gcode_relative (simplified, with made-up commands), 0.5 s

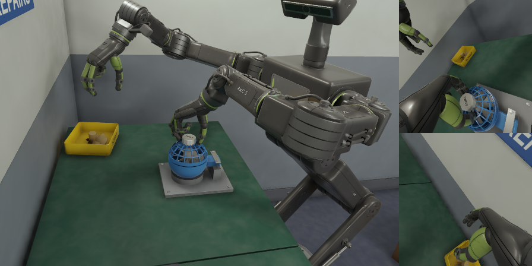R 586 -216 1066, 0 0 -100, 98 20 0, 60, tips 15 9 125, 24 85 125, 6 84 125, -10 40 66, -21 39 59. L 387 -64 946, 0 0 -100, -63 77 0, 48, tips 15 -15 124, 24 -78 125, 6 -78 125, -10 -40 66, -21 -39 60. Camera 755 671 1381, -43 -78 -45, -89 45 6

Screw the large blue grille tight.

T1 G91 G1 X0.2 Y-0.3 Z-0.2 A0.0 B0.0 C0.0 S59.7
T2 G91 G1 X1.1 Y0.1 Z-0.3 A0.1 B0.2 C55.7 S47.3
